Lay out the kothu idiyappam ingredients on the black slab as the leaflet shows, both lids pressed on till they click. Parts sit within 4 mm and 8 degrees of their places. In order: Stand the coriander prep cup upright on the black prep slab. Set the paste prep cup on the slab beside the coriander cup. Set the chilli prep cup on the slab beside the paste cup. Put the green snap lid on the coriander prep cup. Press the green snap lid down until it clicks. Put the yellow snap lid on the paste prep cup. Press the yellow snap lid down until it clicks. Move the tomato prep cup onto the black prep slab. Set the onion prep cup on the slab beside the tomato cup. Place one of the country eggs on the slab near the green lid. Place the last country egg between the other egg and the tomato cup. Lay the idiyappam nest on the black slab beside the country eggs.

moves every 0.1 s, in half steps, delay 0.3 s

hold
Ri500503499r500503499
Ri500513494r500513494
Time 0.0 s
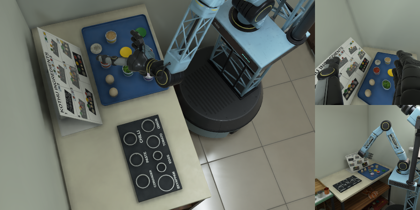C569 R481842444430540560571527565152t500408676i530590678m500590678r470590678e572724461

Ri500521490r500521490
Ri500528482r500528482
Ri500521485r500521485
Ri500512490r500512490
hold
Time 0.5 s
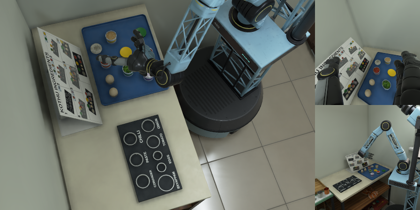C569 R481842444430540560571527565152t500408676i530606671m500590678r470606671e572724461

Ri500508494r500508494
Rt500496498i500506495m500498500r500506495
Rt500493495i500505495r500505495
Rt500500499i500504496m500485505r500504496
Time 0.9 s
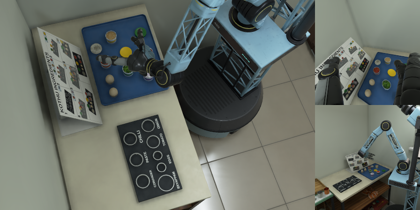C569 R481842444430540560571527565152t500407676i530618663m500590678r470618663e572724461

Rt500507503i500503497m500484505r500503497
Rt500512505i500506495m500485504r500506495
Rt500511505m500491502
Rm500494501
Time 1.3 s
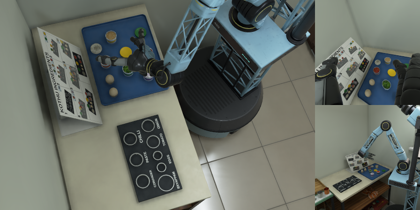C569 R481842444430540560571527565152t500404674i530622660m500583680r470622660e572724461

Rt500506501i500500499m500494500r500500499
Rt500504501
Rt500504501m500496500
Rt500506501m500495500
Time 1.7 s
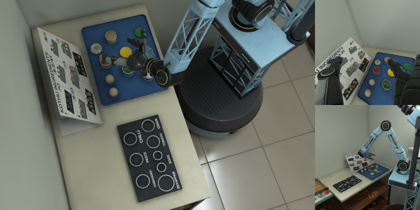C569 R481842444430540560571527565132t500415679i530627655m500570683r470627655e572724461

Ri500499501m500495500r500499501
Rt500505500m500495499
Rt500506500m500496499
Rt500506500m500496499
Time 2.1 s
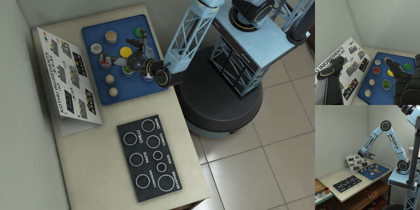C569 R481842444430540560571527565118t500422680i530625655m500563683r470625655e572724461

Rt500507500m500495499
Rt500508500m500495499e495496496
Rt500508500m500495499
R500502500t500509500m500495499e491492492
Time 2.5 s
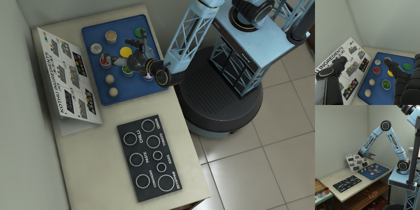C569 R481842444430540560571527565108t500427680i530625656m500559682r470625656e572724461

Rt500509499m500495498e489490491
Rt500509498m500495498e485486489
Rt500509498m500495498e486488487
Rt500510497m500495498e484486487
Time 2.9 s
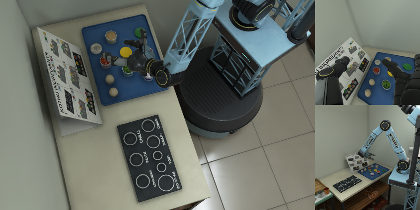C569 R481842444430540560571527565091t500437680i530625656m500552681r470625656e570723459

Rt500510498e484486487
Rt500508498e481484483
Re479484482
Re477482482
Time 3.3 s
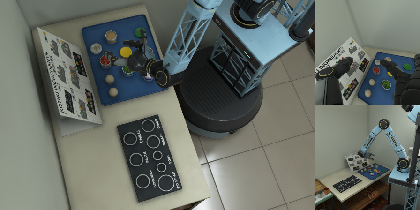C569 R481842444430540560571527565076t500447678i530625656m500546678r470625656e568721457

R500502500e478482480
Re476482479
Re476482479
Re476482479
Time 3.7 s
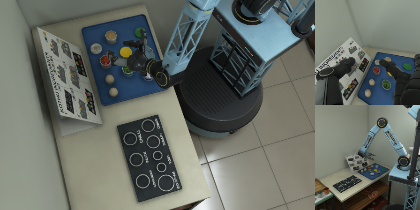C569 R481842444430540560571527565069t500453676i530625656m500545678r470625656e564717454

Re476484479
Re478484480
Re478484480
Re478484480
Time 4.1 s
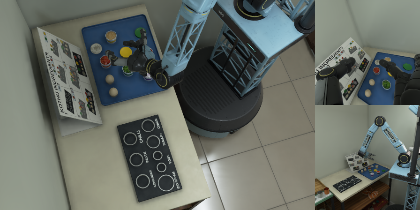C569 R481842444430540560571527565068t500453676i530625656m500545678r470625656e559713449

Re476486479
Re478486480
Re478488480
Re477488482
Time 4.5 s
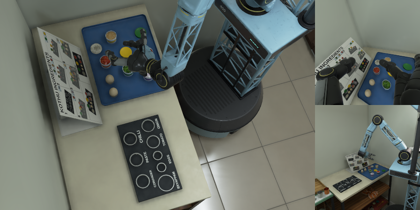C569 R481842444430540560571527565068t500453676i530625656m500545678r470625656e554710445

Re479488482
Re480488481
Re480488481
Re480490481
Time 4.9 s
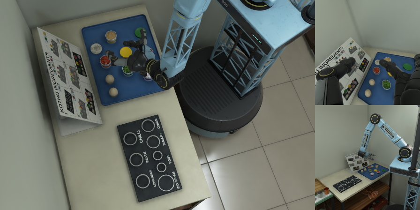C569 R481842444431540560571527565068t500453676i530625656m500545678r470625656e549707440

Re482490481
Re481490483
Re481490483
Re483492484
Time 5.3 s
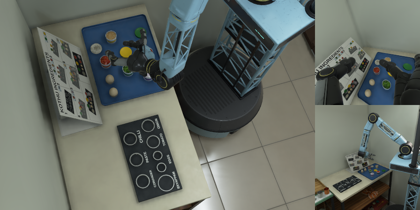C569 R481842444431540560571527565068t500453676i530625656m500545678r470625656e545705436

Re485492485
Re486492487
Re489494489
Re491494492
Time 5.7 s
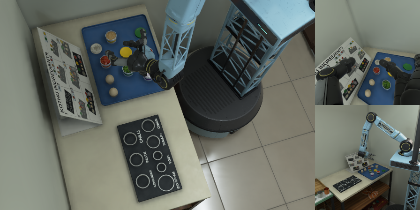C569 R481842444431540560571527565068t500453676i530625656m500545678r470625656e541704432

R500498500e492494492
Re494494493
hold
Re495498496
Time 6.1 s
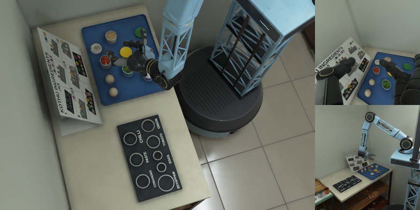C569 R481842444431540560571527565068t500453676i530625656m500545678r470625656e539703430

hold
hold
hold
hold
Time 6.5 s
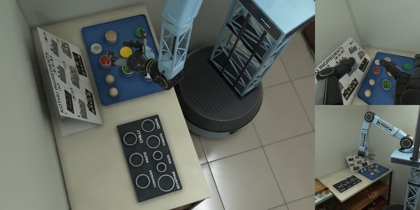C569 R481842444431540560571527565068t500453676i530625656m500545678r470625656e538702429

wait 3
R503502503498502499500
R506508507496504498500
R508514512494506500500
R513520516490510498500e496502500
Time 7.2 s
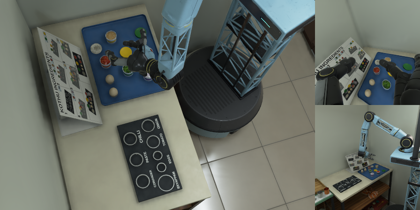C569 R481842444431540560571527565068t500453676i530625656m500545678r470625656e537702428

R517526520488512497500e496502500
R523530523486516498500e494504504
R528536527482520497500e492506508
R531540530479524498500e490504509
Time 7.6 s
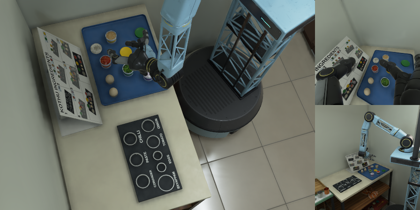C569 R483846448435545562576531558068t500453676i530625656m500545678r470625656e536703429

R536544533477526497500e487506510
R542548533476530496500e486506512
R547552533475534498500e486506512
R550552530472538499500e486508513
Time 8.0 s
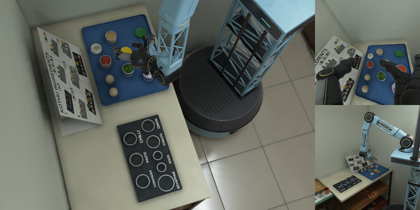C569 R489854453444553564583536542068t500453676i530625656m500545678r470625656e535704430

R556554528471542501500e486506513
R561554526470546500500e481510518
R564556523470550500500e481508520
R566554519469554502500e481508520
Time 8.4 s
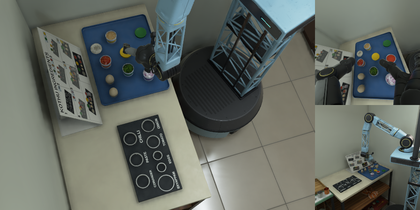C569 R500865459461565565590542513068t500453676i530625656m500545678r470625656e532706431

R568552514470558505500e481510520
R568550509472562505500e477510523
R566550502471566507500e476512525
R562548496471570507500e476512527
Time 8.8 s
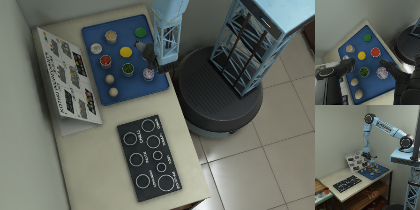C569 R514877464482578560585542470068t500453676i530625656m500545678r470625656e529708434

R559544490473574508500e475512528
R552540485475578509500e474512530
R545538480474580511500e473514534
R536536476476580511500
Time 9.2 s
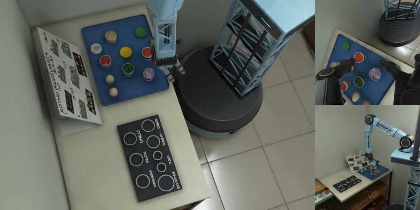C569 R528888463503588547557537426068t500453676i530625656m500545678r470625656e525711437

R526532474477582512500
R516528472480584511500
R505524472480586511500
R495522476481586514500
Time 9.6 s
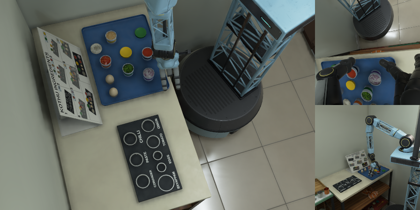C569 R537896458516595525502525403068t500453676i530625656m500545678r470625656e521714441

R484518480481584514500
R475516483481582514500e478516532
R465512485481582514500e482516527
R462510488481578514500e484518522
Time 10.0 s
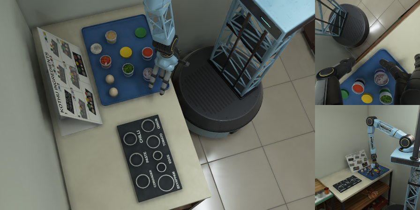C569 R537901452515599502443511419068t500453676i530625656m500545678r470625656e517717446

R457506488481574514500e485518520
R454504491481570514500e484516517
R451500492479566513500e487518514
R452498495479562515500e488520512
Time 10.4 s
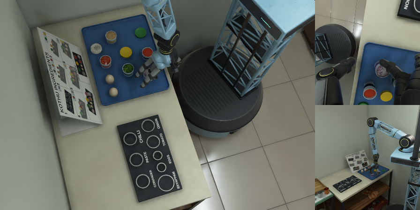C569 R530904449501599485407496464068t500453676i530625656m500545678r470625656e513721451

R451494499479560515500e489518511
R451490503479556513500e492518509
R453490508479552513500e491516507
R456488512479550513500e492520508
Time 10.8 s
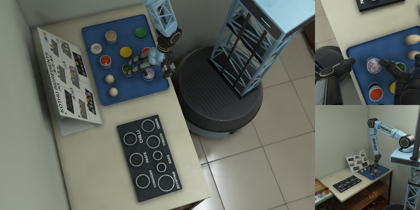C569 R519904447482595475402485513068t500453676i530625656m500545678r470625656e510724454

R456486512479548513500e492518508
R460486513479544513500e491514507
R463484517481540514500e491514505
R465484520482536512500e493516506
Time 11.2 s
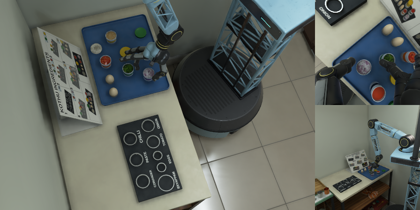C569 R508901449462588472418482555068t500453676i530625656m500545678r470625656e508728457

R468484519482532512500e494514504
R473484519485530511500e496514505
R475484518486526512500e495514507
R479486515487522510500e496512505
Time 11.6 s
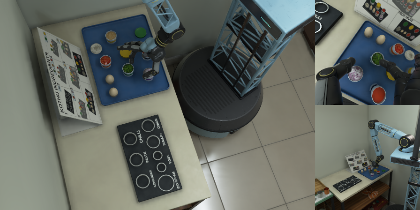C569 R500897452449581472436485575068t500453676i530625656m500545678r470625656e507730458

R483486515488520508500e497510501
R486488513491518507500e497508501
R488490512492514508500e496506500
R490494509493510506500e497510503
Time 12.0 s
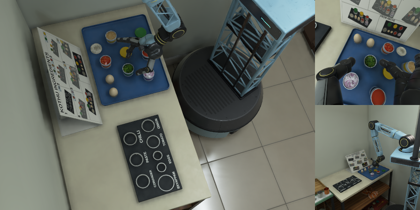C569 R495894456438574475453490588068t500453676i530625656m500545678r470625656e506732460

R492496508497508503500e500504500
R496496505497504501500e502500496
R499496502499502502500e501502498
R500500500e498506504
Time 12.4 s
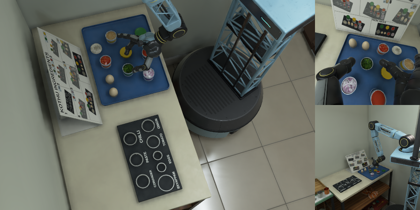C569 R493892458434571477460493591068t500453676i530625656m500545678r470625656e505733460

Re498504504
hold
Ri500498502r500498502
R498512499
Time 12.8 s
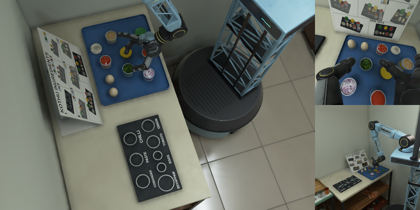C569 R492892459433570478462493592068t500453676i530625656m500545678r470625656e505733460

R496530500
R494554499i500500501r500500501e489556495
R491572501498500499500i500501500e488572493
R490574498i500502498r500502499e490578498
